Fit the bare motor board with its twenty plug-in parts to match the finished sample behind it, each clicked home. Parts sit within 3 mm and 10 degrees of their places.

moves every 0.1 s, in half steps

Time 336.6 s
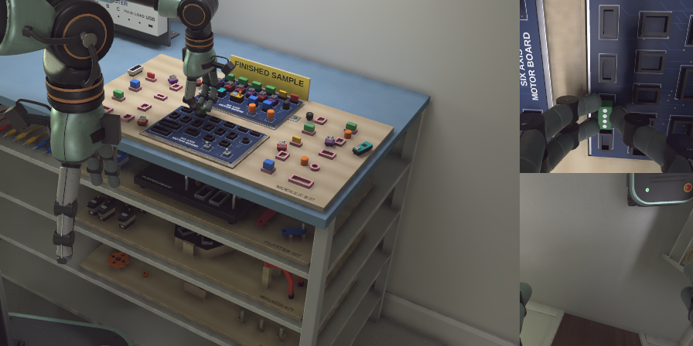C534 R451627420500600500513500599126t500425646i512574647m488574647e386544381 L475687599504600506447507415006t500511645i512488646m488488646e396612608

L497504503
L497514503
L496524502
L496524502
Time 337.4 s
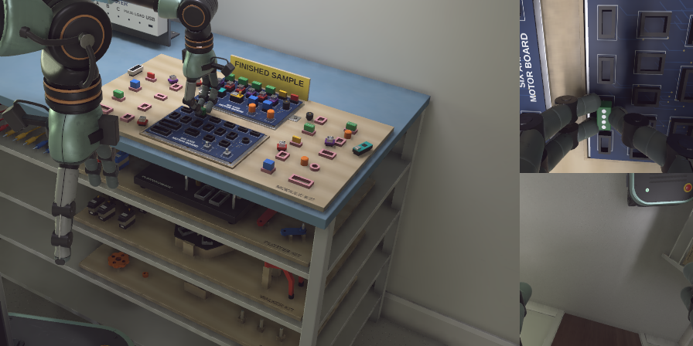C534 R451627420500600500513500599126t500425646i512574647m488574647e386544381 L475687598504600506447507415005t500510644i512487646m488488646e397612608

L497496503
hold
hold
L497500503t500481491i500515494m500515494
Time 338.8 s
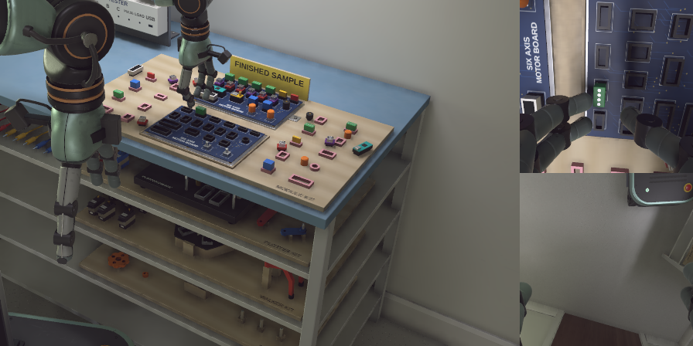C534 R451627420500600500513500599126t500425646i512574647m488574647e386544381 L471680598503600505452506413024t500521645i512480646m488481646e393609612

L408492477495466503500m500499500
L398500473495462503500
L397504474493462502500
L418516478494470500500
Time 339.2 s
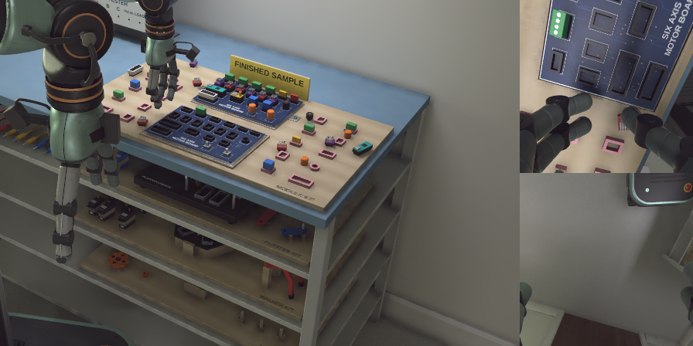C534 R451627420500600500513500599126t500425646i512574647m488574647e386544381 L452679592501600502475502403024t500521645i512480646m488480646e377604612

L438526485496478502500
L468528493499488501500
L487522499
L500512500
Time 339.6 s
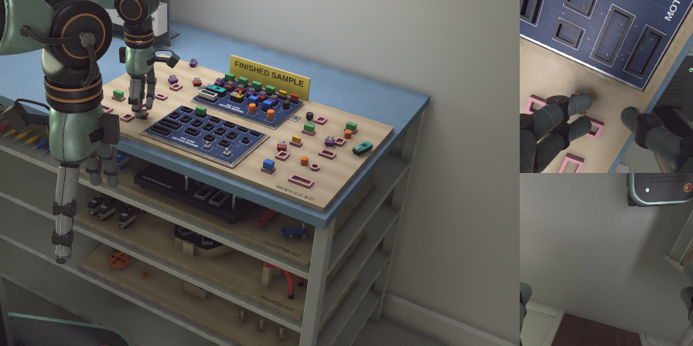C534 R451627420500600500513500599126t500425646i512574647m488574647e386544381 L443684590500600500486500401024t500521645i512480646m488480646e370602609

hold
hold
L499500501
L499498501t500505500i500495500m500495500
L499490501t500508500i500492500m500492500
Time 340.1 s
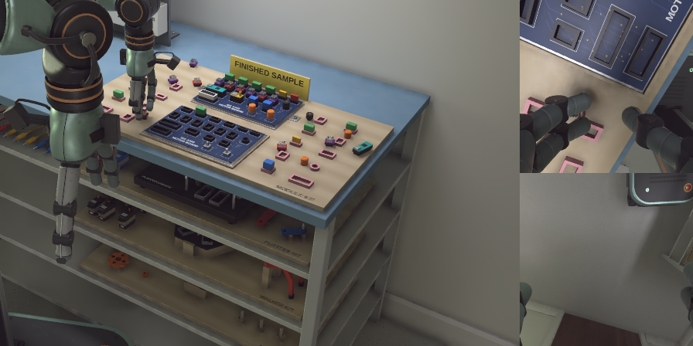C534 R451627420500600500513500599126t500425646i512574647m488574647e386544381 L444685590500600500485500401029t500523645i512478646m488478646e370603608

L499478501
L504462501
L511450499
L514446499
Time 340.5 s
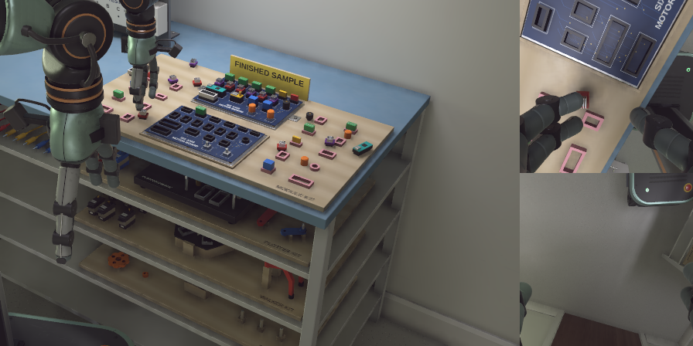C534 R451627420500600500513500599126t500425646i512574647m488574647e386544381 L445677589500600500485500401040t500529645i512472646m488472646e371601612

L513448498
L508466500
hold
hold
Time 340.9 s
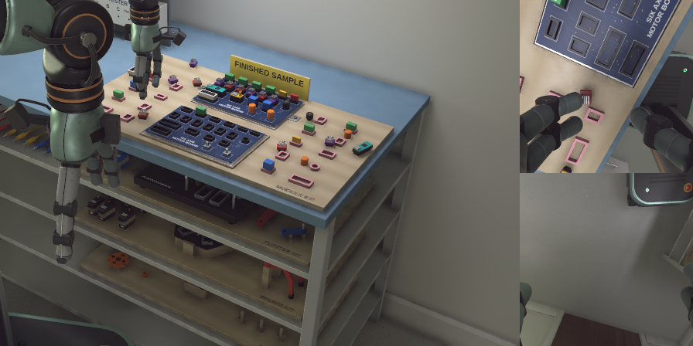C534 R451627420500600500513500599126t500425646i512574647m488574647e386544381 L447671589500600500485500401040t500529645i512472646m488472646e373600616

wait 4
L501500501
hold
hold
hold
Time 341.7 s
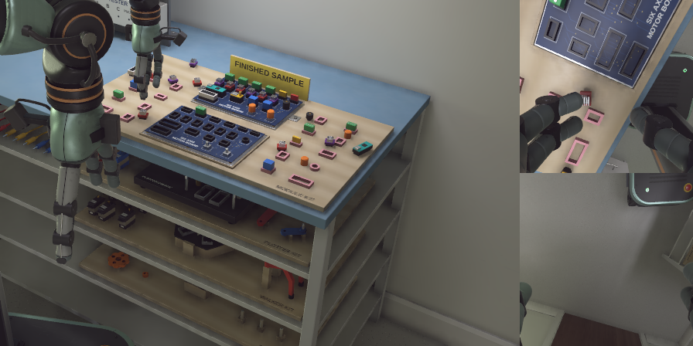C534 R451627420500600500513500599126t500425646i512574647m488574647e386544381 L447671589500600500485500401040t500529645i512472646m488472646e373600615

L497466500
L497438500
L499446501
L499480501
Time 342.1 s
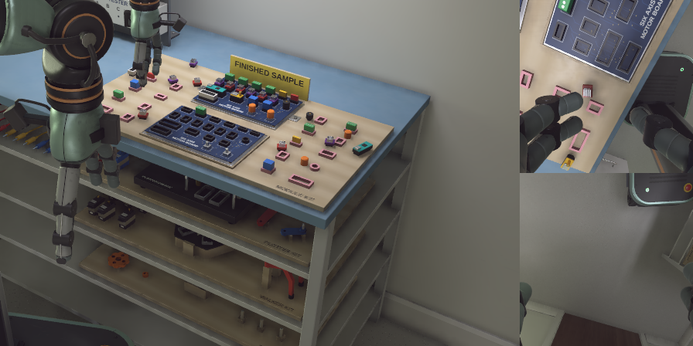C534 R451627420500600500513500599126t500425646i512574647m488574647e386544381 L447663589500600500485500401040t500529645i512472646m488472646e375597622

L499496501
hold
hold
L495522509t500497500i500504500m500503500
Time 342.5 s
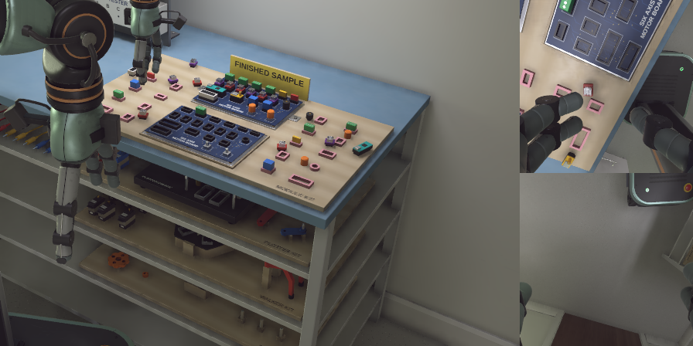C534 R451627420500600500513500599126t500425646i512574647m488574647e386544381 L447662589500600500485500401040t500529645i512472646m488472646e375597622

L491550519t500491500m500509500
L486578530t500496500i500504500m500504500
L485590535t500496500i500504500m500504500
L485584532t500497500i500504500m500504500
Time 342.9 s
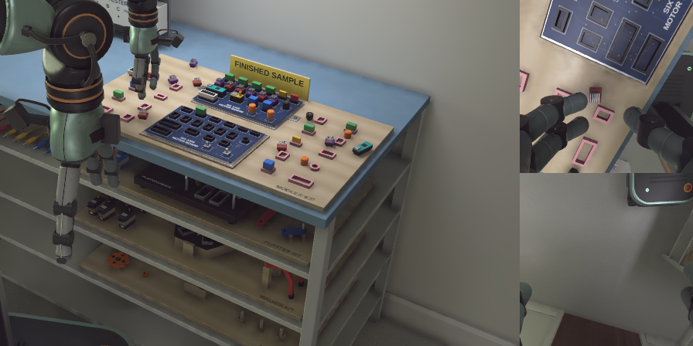C534 R451627420500600500513500599126t500425646i512574647m488574647e386544381 L445677594499600500485500401030t500523645i512476646m488477646e373597620

L490564523i500504500
L494536513i500502500m500502500
Lt500490497i500508498m500508498
Lt500498500i500502500m500502500
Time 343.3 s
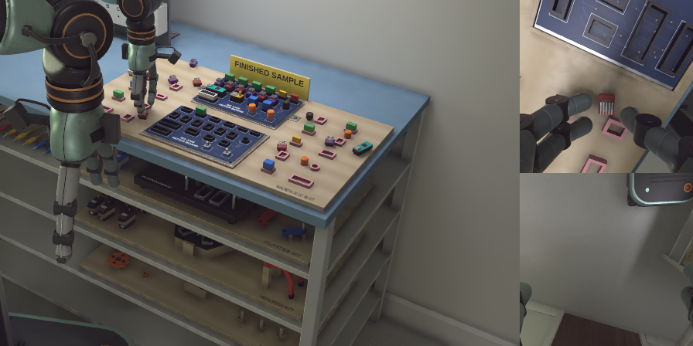C534 R451627420500600500513500599126t500425646i512574647m488574647e386544381 L443685597500600500485500401021t500519645i512481646m488481646e373598618

Lt500492497i500507498m500507498
L499500501t500504502i500498501m500497501
L499508501t500504502
L499516501
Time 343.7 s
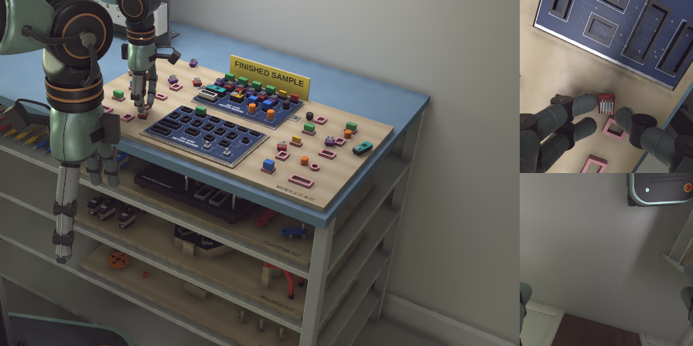C534 R451627420500600500513500599126t500425646i512574647m488574647e386544381 L443686597500600500485500401017t500517645i512483646m488483646e373598618

L499522499
L499524499
L499520501
L500512503
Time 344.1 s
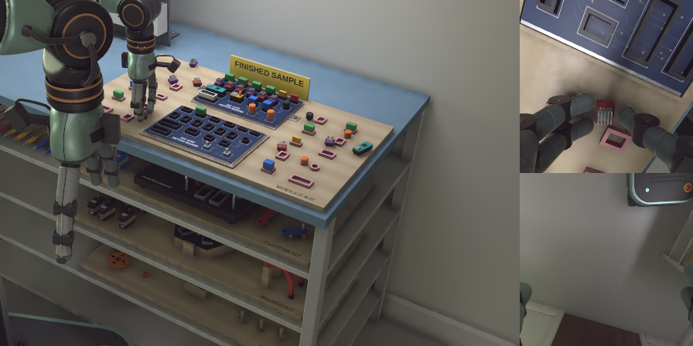C534 R451627420500600500513500599126t500425646i512574647m488574647e386544381 L443691597500600500485500401021t500519646i512482646m488482646e373601615

L500506503
hold
hold
Lt500495500i500503500m500503500
Li500504500m500504500
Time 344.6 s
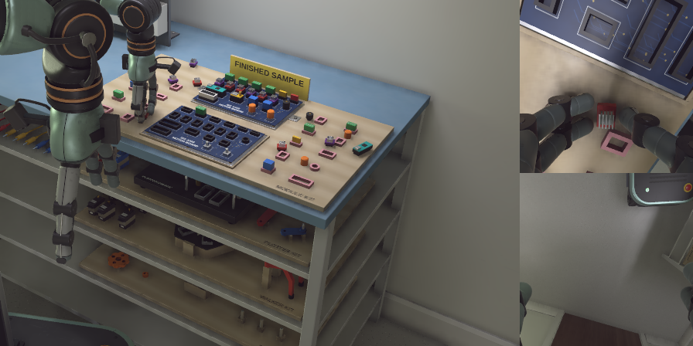C534 R451627420500600500513500599126t500425646i512574647m488574647e386544381 L443691597500600500485500401020t500519646i512482646m488482646e373601615

Li500504500m500504500
Lt500496499
L499500501499498499500t500491496i500506498m500506498
Lt500487494i500509496m500509496
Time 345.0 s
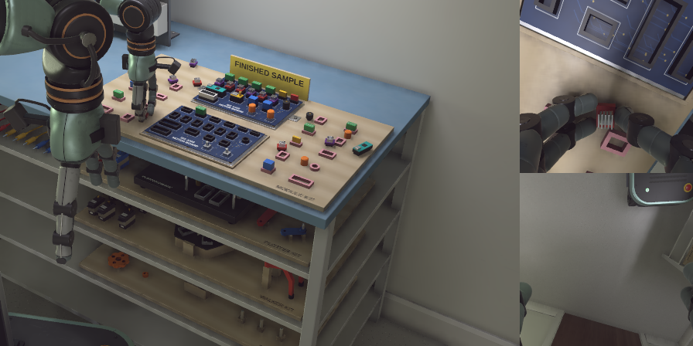C534 R451627420500600500513500599126t500425646i512574647m488574647e386544381 L443691597500600500486500401013t500514645i512485646m488485647e373601615

L499494501500500500500t500490496i500508497m500508497
L499484501
L499468501t500492497i500507498m500506498
L500454500500498500500t500494498i500506499m500505499
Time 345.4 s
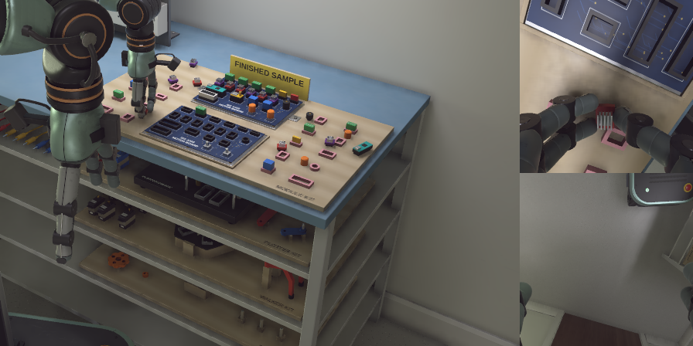C534 R451627420500600500513500599126t500425646i512574647m488574647e386544381 L443688597500600500486500401011t500514645i512485646m488485646e372599617

L514452496500484500500
L528462493500468500500i500506498
L550474489501446501500i500505498
L566484484501428501500t500495498i500504498m500504498
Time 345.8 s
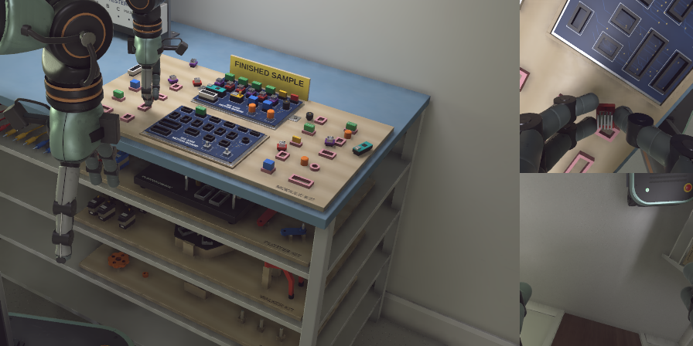C534 R451627420500600500513500599126t500425646i512574647m488574647e386544381 L449680596500600500507500400012t500514645i512485647m488485646e376600619

L577492480503416500500
L584496478503408500500
L580500480501412501500t500494498i500505498m500505499
L575504482501416501500t500492497i500507498m500506498
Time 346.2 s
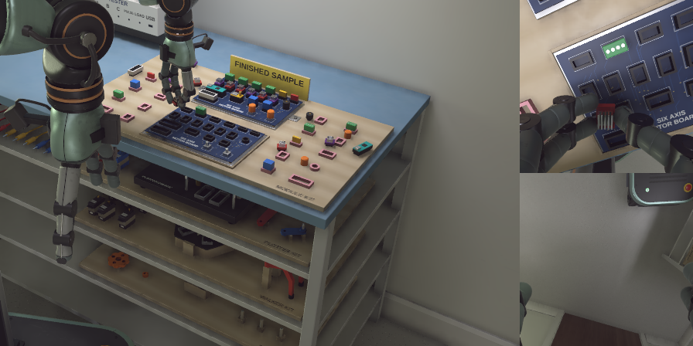C534 R451627420500600500513500599126t500425646i512574647m488574647e386544381 L465680592499600501563502423012t500514645i512485646m488485646e389610609

L556510486501436501500t500491497
L539514489501454501500
L520520496500474500500t500494497i500505498m500505498
L506524500t500496498i500504498m500504499
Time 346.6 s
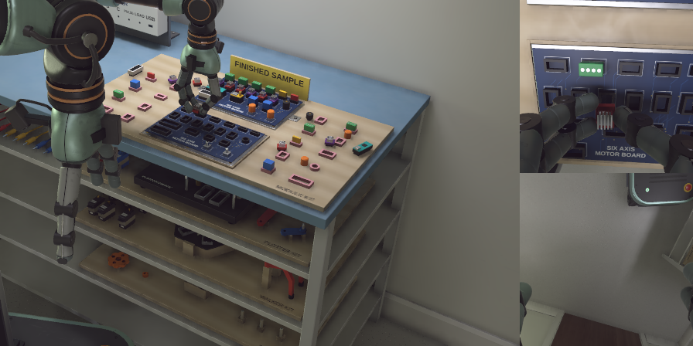C534 R451627420500600500513500599126t500425646i512574647m488574647e386544381 L475683589497600501586503450011t500514645i512485646m488486646e399614602

L499522501t500496499m500503499
L496516502i500504499
Lt500494498i500505499m500504499
hold
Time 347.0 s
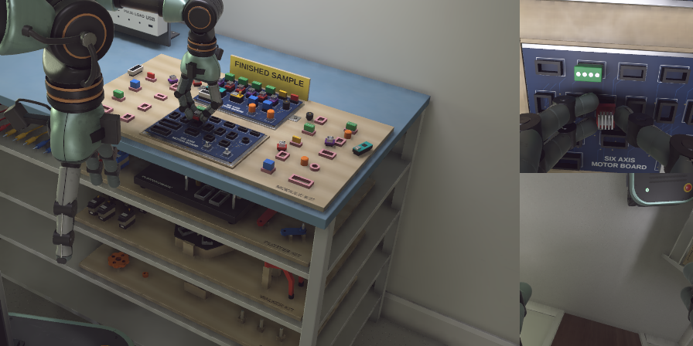C534 R451627420500600500513500599126t500425646i512574647m488574647e386544381 L474686590497600501587503450012t500515646i512485646m488485646e399614601

hold
Lt500495499i500504499
Lt500496499m500503499
hold
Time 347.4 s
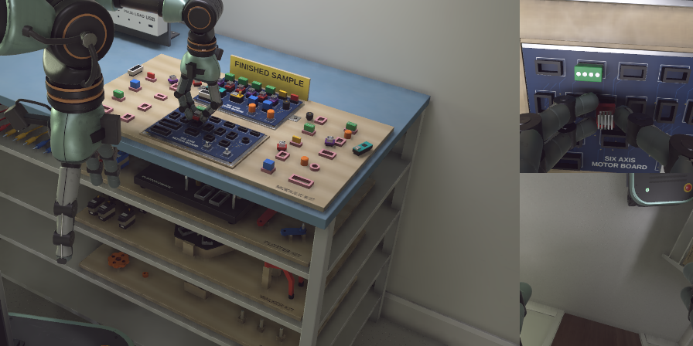C534 R451627420500600500513500599126t500425646i512574647m488574647e386544381 L474686589497600501587503450012t500514646i512485647m488485646e398614601

Lt500497499i500503499m500502499
hold
hold
L497500503500504497500t500498499i500502499
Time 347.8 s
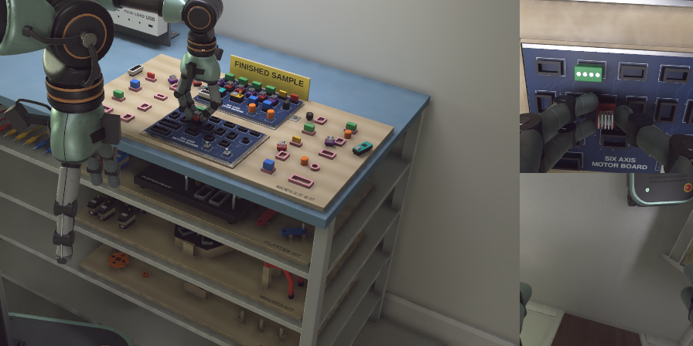C534 R451627420500600500513500599126t500425646i512574647m488574647e386544381 L474686590497600501587503450013t500515646i512485647m488485646e399614601

L497504503498508496500m500502500
L496508502
L496508499t500496499i500503499
L496506499m500502499
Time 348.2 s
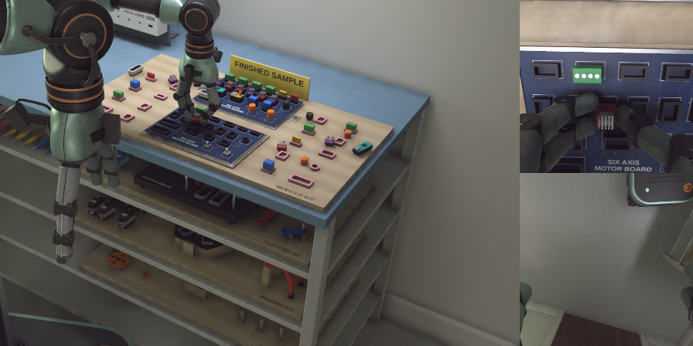C534 R451627420500600500513500599126t500425646i512574647m488574647e386544381 L474688589499600501585501447013t500515646i512485646m488485647e397614601

L497504500
L499502501
hold
Li500502499
Lt500497499
Lt500498499m500501500
